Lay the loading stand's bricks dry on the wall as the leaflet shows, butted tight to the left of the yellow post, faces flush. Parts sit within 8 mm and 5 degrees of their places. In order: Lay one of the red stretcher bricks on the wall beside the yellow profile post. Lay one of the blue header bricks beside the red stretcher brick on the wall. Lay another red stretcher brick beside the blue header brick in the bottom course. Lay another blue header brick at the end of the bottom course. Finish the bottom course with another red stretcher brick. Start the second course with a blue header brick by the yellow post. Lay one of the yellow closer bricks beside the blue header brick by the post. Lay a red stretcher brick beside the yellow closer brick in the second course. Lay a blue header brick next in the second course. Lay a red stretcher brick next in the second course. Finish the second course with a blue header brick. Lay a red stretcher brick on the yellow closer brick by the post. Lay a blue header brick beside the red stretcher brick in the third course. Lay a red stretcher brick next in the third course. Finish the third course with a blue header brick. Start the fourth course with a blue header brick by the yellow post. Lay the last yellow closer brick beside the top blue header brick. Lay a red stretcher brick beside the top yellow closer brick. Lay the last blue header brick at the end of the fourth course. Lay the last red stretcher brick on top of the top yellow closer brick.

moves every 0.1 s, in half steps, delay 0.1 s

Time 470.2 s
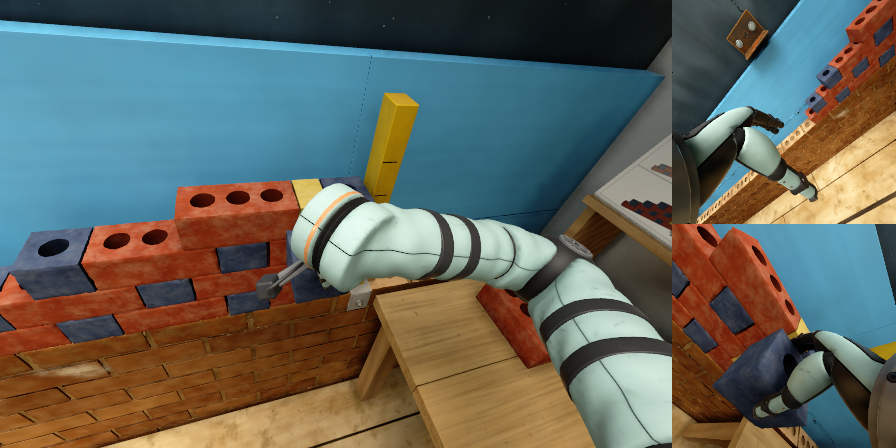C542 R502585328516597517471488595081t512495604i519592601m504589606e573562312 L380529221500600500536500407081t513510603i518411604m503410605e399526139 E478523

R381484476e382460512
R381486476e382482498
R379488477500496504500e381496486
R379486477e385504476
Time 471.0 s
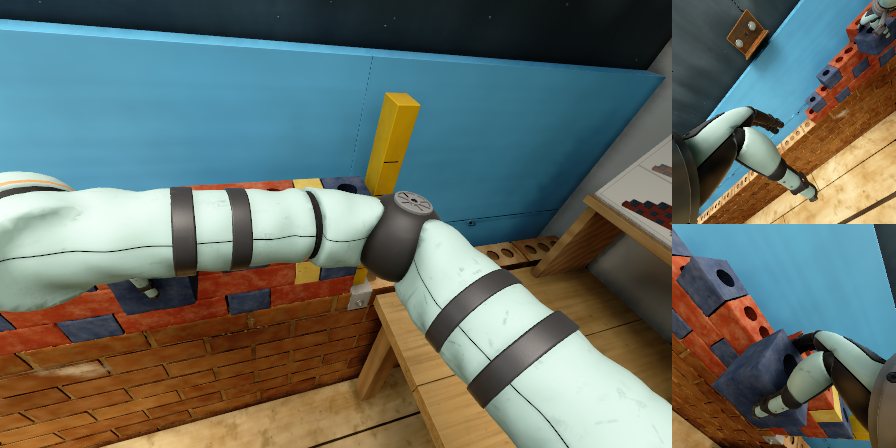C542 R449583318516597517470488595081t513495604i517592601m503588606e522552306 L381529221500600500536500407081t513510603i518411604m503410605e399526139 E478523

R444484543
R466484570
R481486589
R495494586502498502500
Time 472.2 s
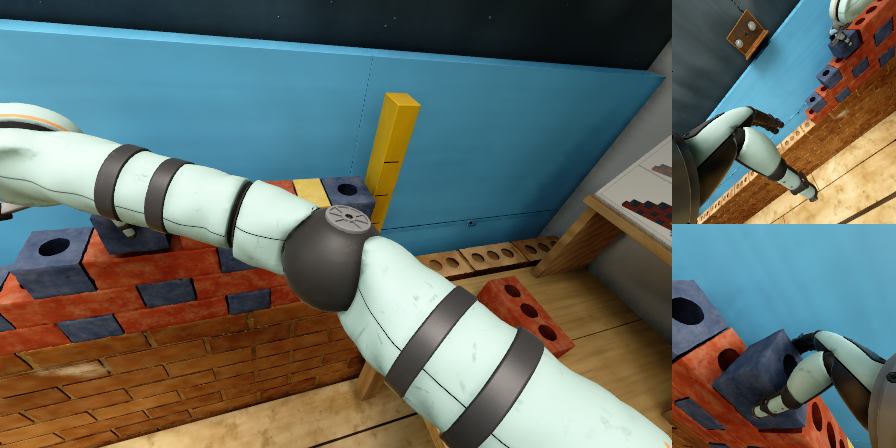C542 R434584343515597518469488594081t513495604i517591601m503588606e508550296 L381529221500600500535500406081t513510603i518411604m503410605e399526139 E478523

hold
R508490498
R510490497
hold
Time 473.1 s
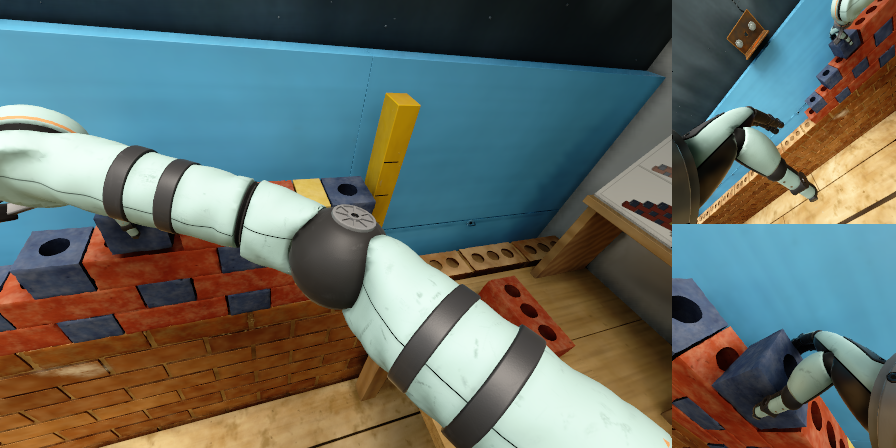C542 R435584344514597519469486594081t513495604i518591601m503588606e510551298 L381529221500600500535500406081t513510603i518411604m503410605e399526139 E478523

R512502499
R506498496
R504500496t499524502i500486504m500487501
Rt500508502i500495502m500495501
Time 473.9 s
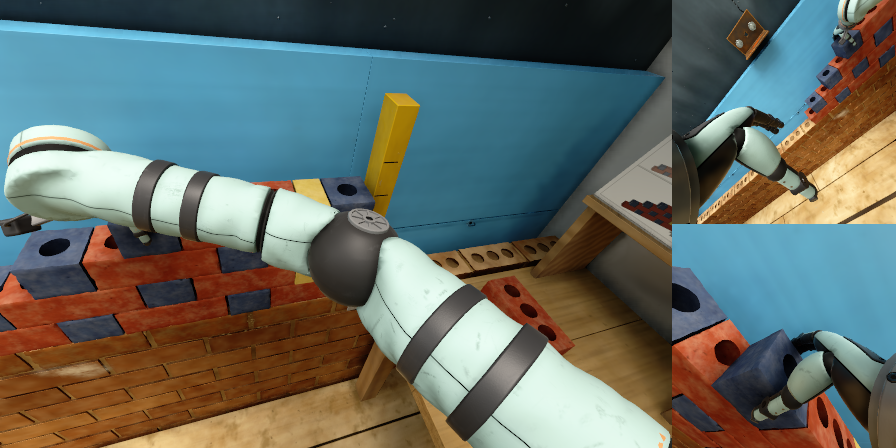C542 R437587345512597520468484593081t513492603i518594600m503590605e513554300 L381529221500600500535500407081t513510603i518411604m503410605e399526139 E478523

Rt500498500i500503498m500503498
Rt500498499i500503498m500503498
Ri500501499m500501499
Ri500499501
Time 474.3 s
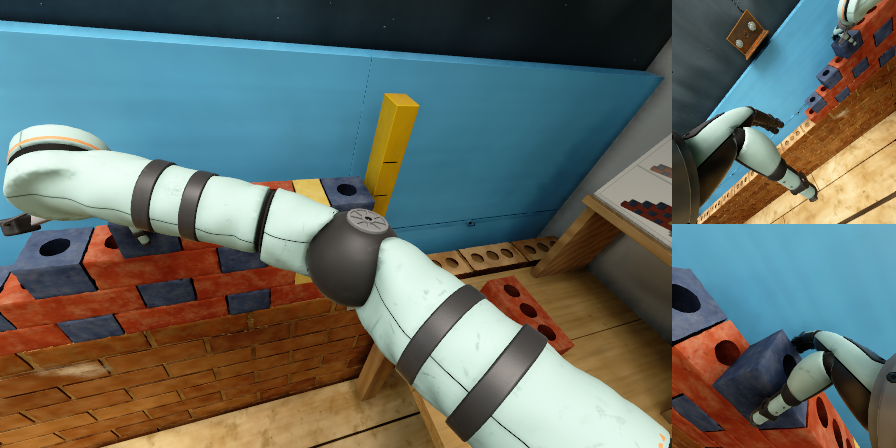C542 R436587345512597520468484593081t512487602i518596598m503593603e513554300 L381529221500600500535500407081t513510603i518411604m503410605e399526140 E478523

Rt501504501i500497502
Ri500496503
Rt501504500i500495502
R504496498t501500500i500506498
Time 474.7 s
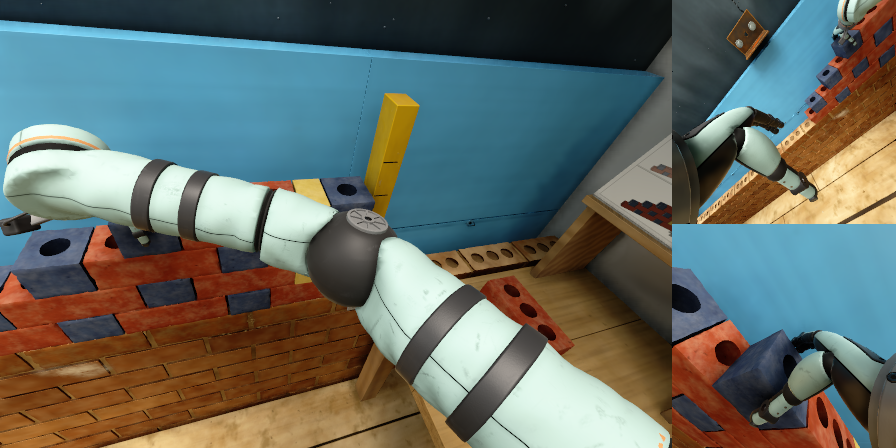C542 R436587345512597520468484593081t513489602i518594600m503593603e513553300 L381529221500600500535500407081t513510603i518411604m503410605e399526140 E478523

Rt500502501i500503499m500498501
R504494498t499503501i500501499m500497500
R504486498t499500500i500499500m500500499
R508474496t499493497i500501499m500505497
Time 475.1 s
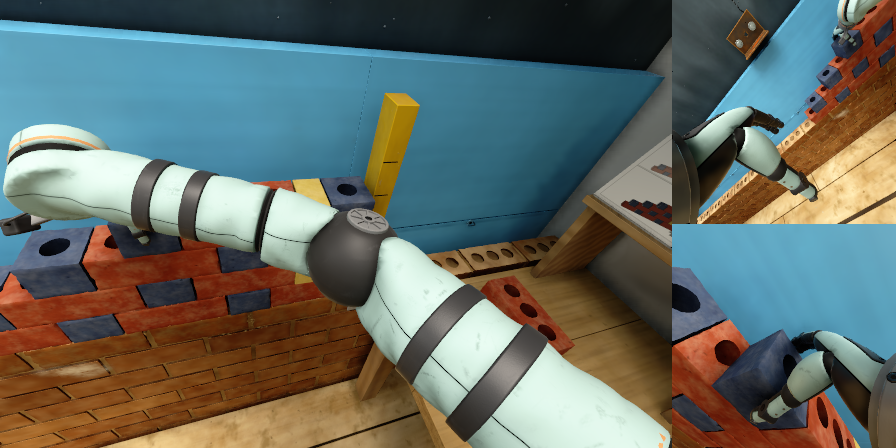C542 R437587345512597520468484593081t513492603i518596599m503591604e513553300 L381529221500600500535500406081t513510603i518411604m503410605e399526140 E478523

R519458487t499488495i500503499m500508496e517482511
R535446478e533480522
R560446467500504504500e554490531
R582450460500510506500
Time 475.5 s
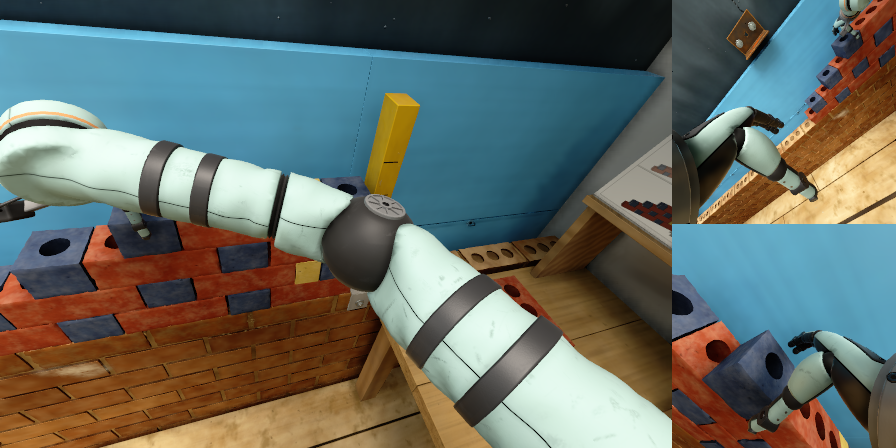C542 R440579342512597521468484593081t512482599i518599598m503598600e518550304 L381529221500600500535500406081t513510603i518411604m503410605e399526140 E478523

R594458457501512510500t501499499
R600470461501512514500
R604476468499512516500
R609482474499510520500
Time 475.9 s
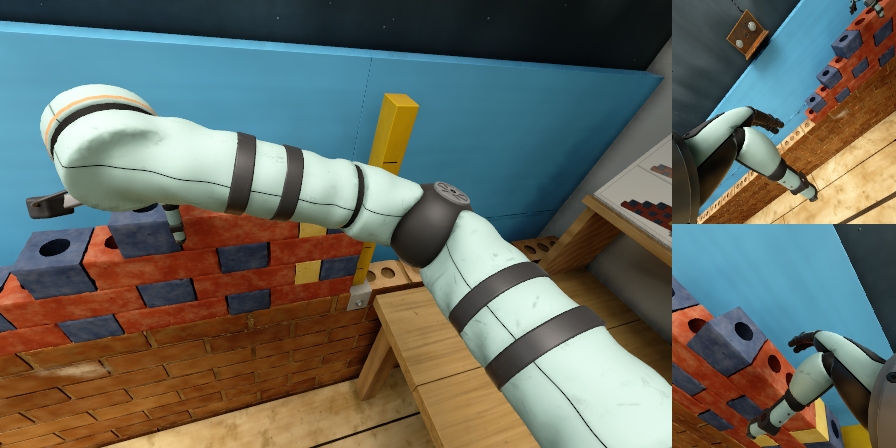C542 R460571335504598521476480595081t513480598i518599598m503599599e536551312 L381529221500600500535500406081t513510603i518411604m503410605e399526140 E478523

R611488484499510524500
R616494494499512526500
R614500504499512526500
R613506510502512528500
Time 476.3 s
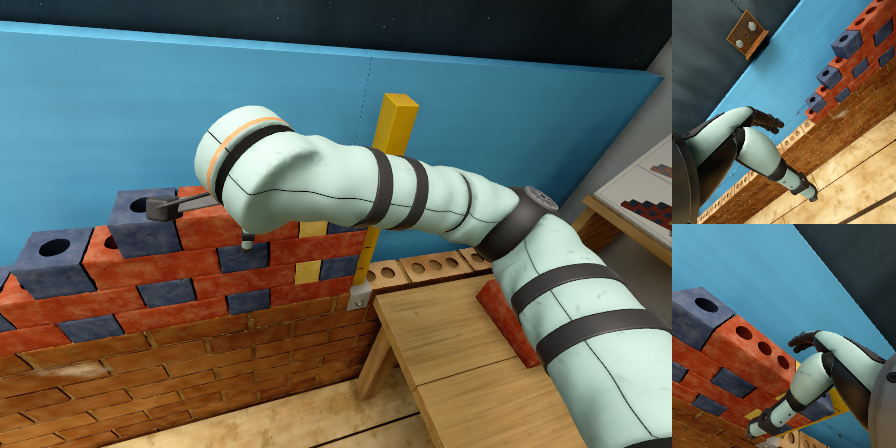C542 R483569332487597522488477596081t513480598i518599598m503599599e563552315 L380529221500600500535500406081t513510603i518411604m503410605e399526140 E478523

R613514514502514530500
R611522516504516528500
R607530518505518526500
R605536518505520524500
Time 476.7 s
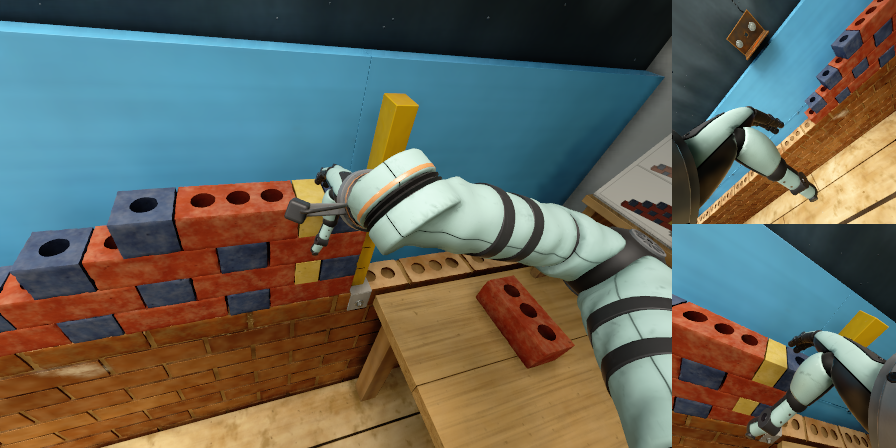C542 R506572337468591525503475597081t513480598i518599598m503599599e592557307 L380529221500600500535500406081t513510603i518411604m503410605e398526140 E478523

R601542517505522522500
R597546517505524518500
R593550515505528514500
R593552513505530512500
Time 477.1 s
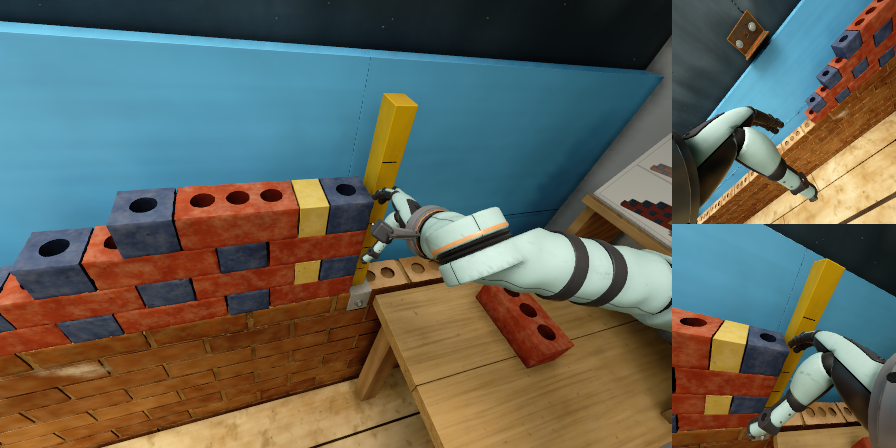C542 R528581343458584534523474594081t513480598i518599598m503599599e614556290 L380529221500600500535500406081t513510603i518411604m503410605e398526140 E478523

R593552513502532508500
R591552511500536504500
R589550509498538500500
R585548507496538498500
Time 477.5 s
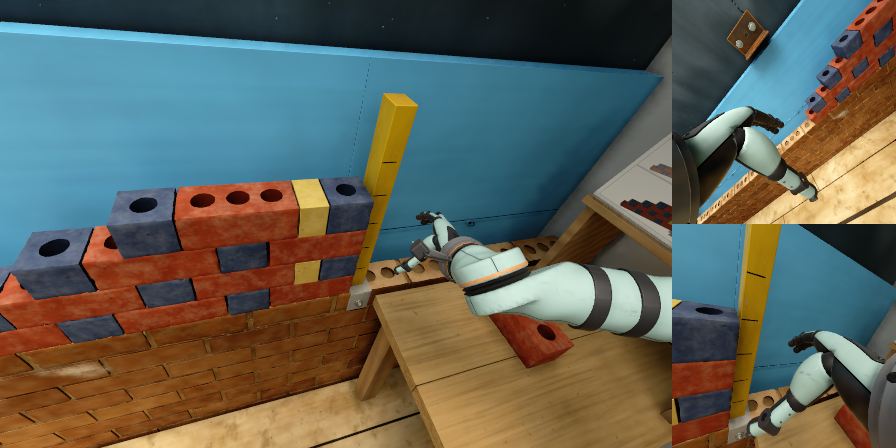C542 R548593347461580545547475585081t513480598i518599598m503599599e622552280 L380529222500600500535500406081t513510603i518411604m503410605e398526140 E478523

R584544505494538498500e511542479
R582542504492538496500e509570475
R584542501490538497500e505578474
R584538501490538497500e500586470
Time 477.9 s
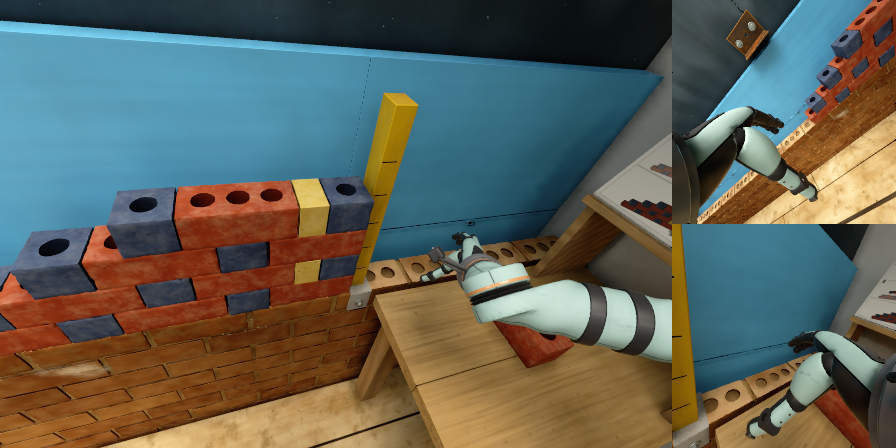C542 R567604350476583550568478570081t513480598i518599598m503599599e625558276 L380529222500600500535500406081t513510603i518411604m503410605e398526140 E478523

R586538499488536497500e494592466
R590538499486536497500e488590467
R594540497486536497500e488570471
R596540495488534499500
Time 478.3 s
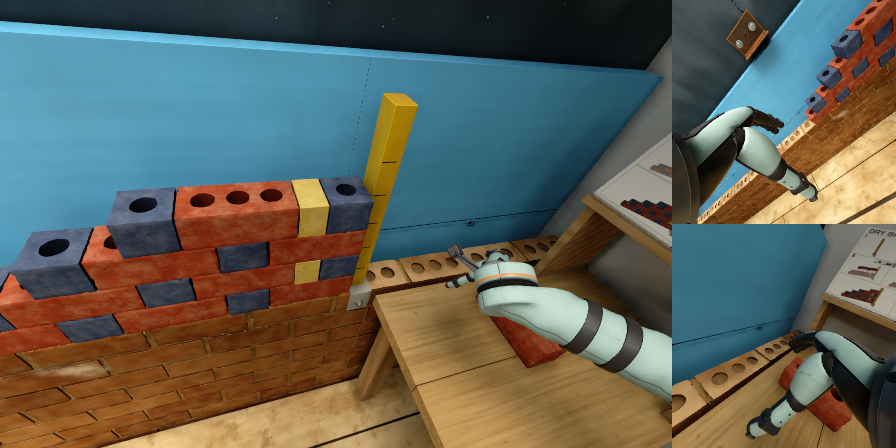C542 R587612351491588547584482551081t513480598i518599598m503599599e626576268 L380529222500600500535500406081t513510603i518411604m503410605e398526140 E478523

R598538493490530501500
R600536491490528503500
R600536491494524502500e509494483
R596534491496518502500
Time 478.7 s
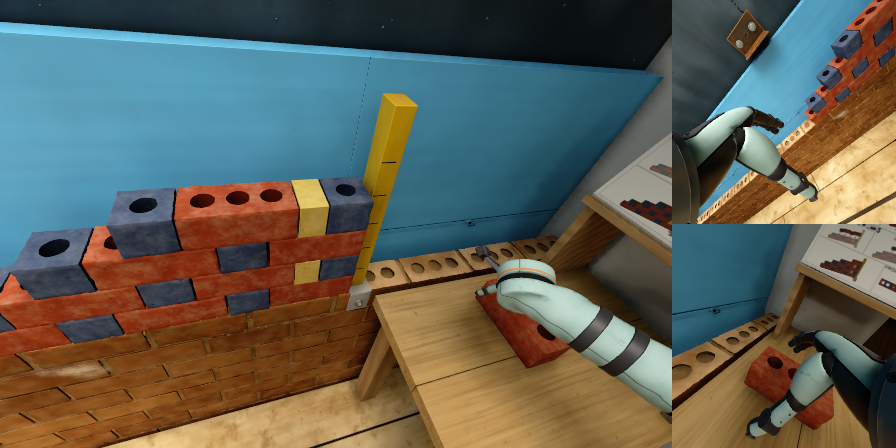C542 R609621351501591541594485532081t513480598i518599598m503599599e626579263 L380529222500600500535500406081t513510603i518411604m503410605e398527140 E478523

R582532492498510502500
R566528492
R542524492
R522516495
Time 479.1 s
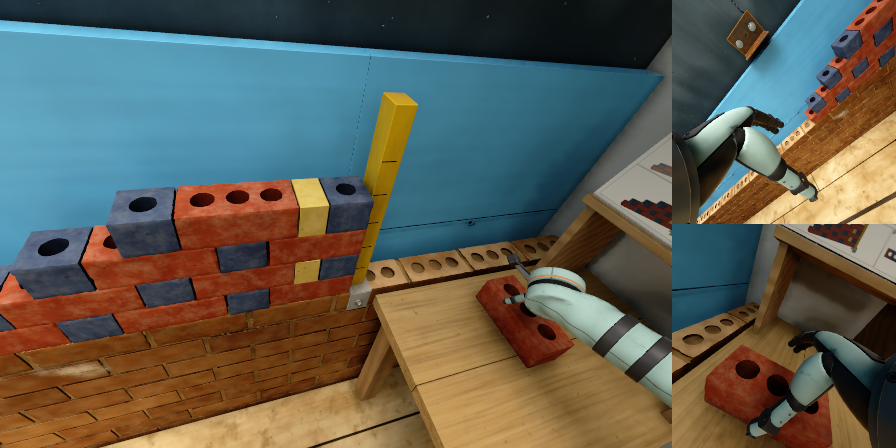C542 R627629351502592540596487524081t513480598i518599598m503599599e629577258 L380529221500600500535500406081t513510603i518411604m503410605e398526140 E478523

R508508496
R502500498
hold
hold
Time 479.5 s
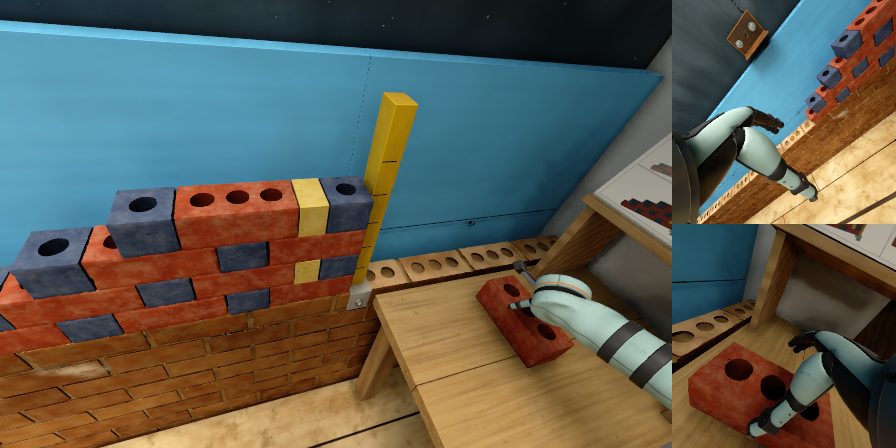C542 R630631350503592540596487524081t513480598i518599598m503599599e629578258 L380529222500600500535500406081t513510603i518411604m503410605e398526140 E478523

hold
hold
R498498498
R496498498
R496498498
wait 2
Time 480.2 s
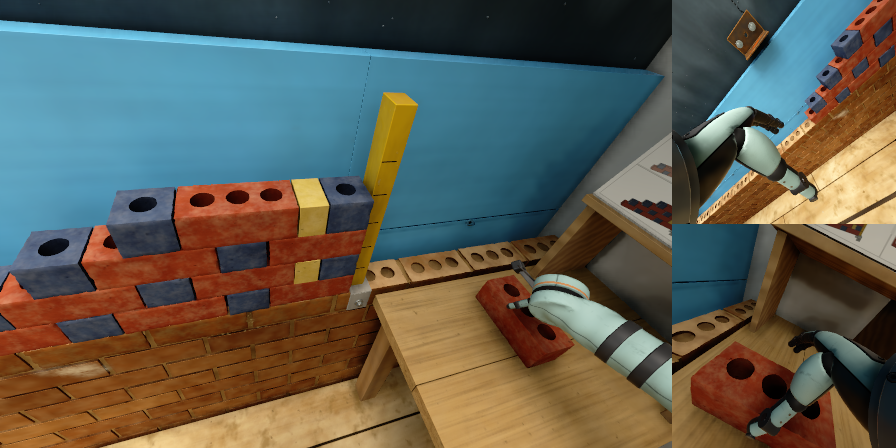C542 R630631350503592540596487524081t513480598i518599598m503599599e629578258 L380529222500600500535500407081t513510603i518411604m503410605e398526140 E478523

R500504498
R500516498
R500530498
R500540498e490518507
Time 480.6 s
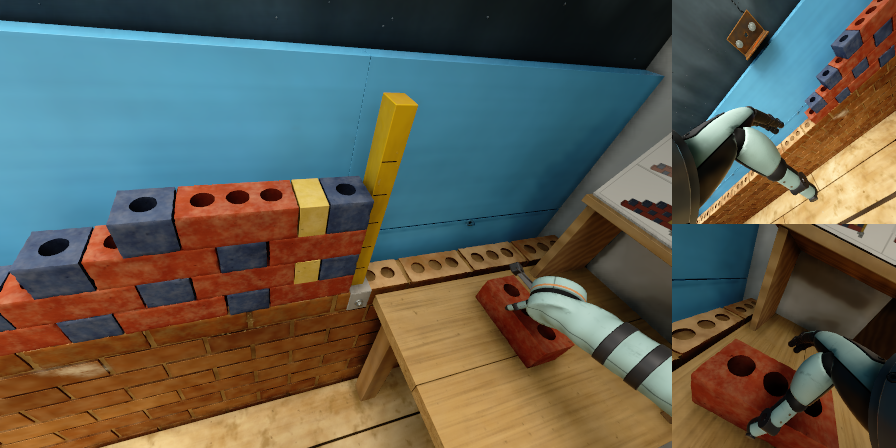C542 R630634350503592540596487524081t513480598i518599598m503599599e628581258 L380529222500600500535500407081t513510603i518411604m503410605e398526140 E478523

R500542498
R500536498
R500524498
R502512498
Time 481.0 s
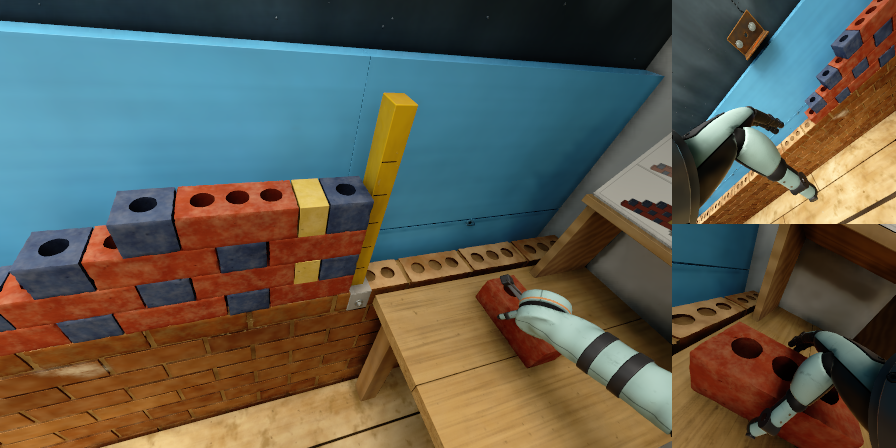C542 R630643350503592540596487524081t513480598i518599598m503599599e626584259 L380529222500600500535500406081t513510603i518411604m503410605e398526140 E478523

R500504498
R500500498
hold
hold
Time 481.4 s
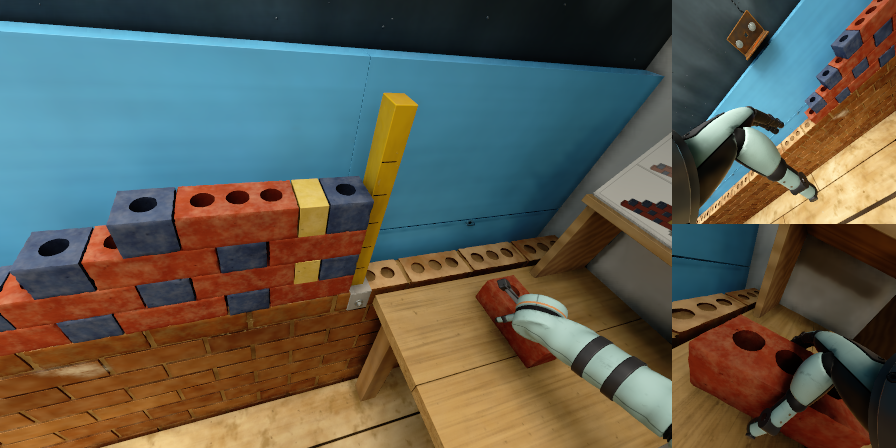C542 R630645350503592540596487524081t513480598i518599598m503599599e625585259 L380529222500600500535500407081t513510603i518411604m503410605e398526140 E478523

Rt500502502i500501500m500498502
Rt500504503m500496503
Rm500495503
Rt500503501m500495503
Rt500503501i500499500m500495503
Rt500507503m500495503
